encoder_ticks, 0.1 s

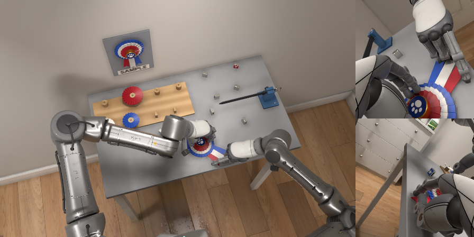R joints 36 62 -33 122 108 -64 -44, 502 -167 -8, -2 25 -97, -9 96 25, 0, tips 27 86 102, 31 118 131, 6 44 70, -10 40 63. L joints 90 45 -91 121 61 -44 48, 558 -47 39, -1 1 -100, -50 87 2, 50, tips 13 -17 134, 26 -84 135, 6 -84 135, -11 -43 71. Torso joints 570. Base. Camera 55 -11 1328, 42 5 -91, 9 -100 -1
2454,2748,1676,3434,3273,1322,1550,0,27,86,102,31,118,131,6,44,70,-10,40,63,3072,2564,1009,3425,2741,1551,2599,50,13,-17,134,26,-84,135,6,-84,135,-11,-43,71,570,0,0,2048

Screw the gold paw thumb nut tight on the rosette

2455,2748,1674,3435,3270,1321,1551,0,27,86,103,30,115,133,6,43,69,-10,40,64,3032,2521,1043,3467,2578,1315,2965,50,14,-18,134,26,-84,135,6,-83,135,-11,-43,71,570,0,0,2048
